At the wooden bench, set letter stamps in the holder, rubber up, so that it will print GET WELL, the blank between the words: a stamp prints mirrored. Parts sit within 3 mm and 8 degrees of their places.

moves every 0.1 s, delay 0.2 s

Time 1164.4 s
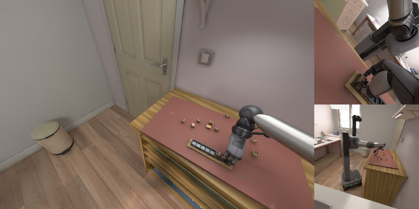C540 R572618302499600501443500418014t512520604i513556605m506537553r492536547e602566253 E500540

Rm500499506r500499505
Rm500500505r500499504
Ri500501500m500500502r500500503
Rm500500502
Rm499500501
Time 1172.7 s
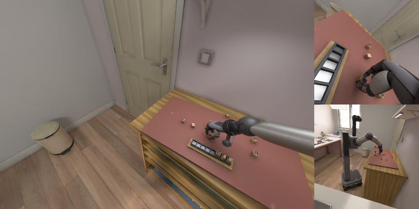C540 R564622333500600500455500589007t513525604i513552605m505538554r492535549e593541251 E500540

R499497500t500483501i500517501m500499503r500499504
R499493500t500483501i500518501m500500505r500499505
R499489500m500500505r500499504
R499486499m500500505r500500503
R499485499498496499500i499502499
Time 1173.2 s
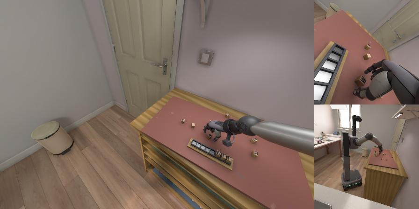C540 R564620333500600500455500589033t513508605i513571606m505537558r492534553e593541250 E500540

R498485500496491498500r500500501
R498487501492481495500t500499500
R498490501489471492500
R497493501488461489500
R497496500489455488500
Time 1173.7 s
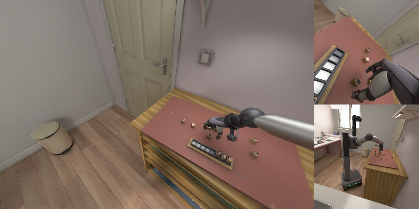C540 R564615333504600495443507582039t513504605i512574605m505537562r492534555e594543250 E500540

R496498499493449490500
R497499498497446495500
R498499497500446502500
R500499497501447509500
R501499498500451514500
